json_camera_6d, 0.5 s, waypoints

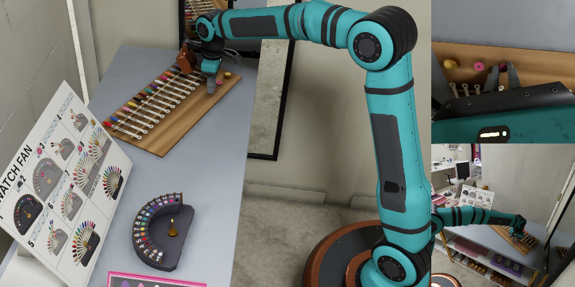R -13 -182 1633, -3 75 66, -22 64 -74, 18. Camera 1729, 3 -75 -66
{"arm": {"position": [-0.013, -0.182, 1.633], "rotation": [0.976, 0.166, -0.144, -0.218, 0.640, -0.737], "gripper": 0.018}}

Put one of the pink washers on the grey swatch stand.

{"arm": {"position": [-0.013, -0.213, 1.592], "rotation": [0.976, 0.165, -0.145, -0.218, 0.640, -0.737], "gripper": 0.010}}
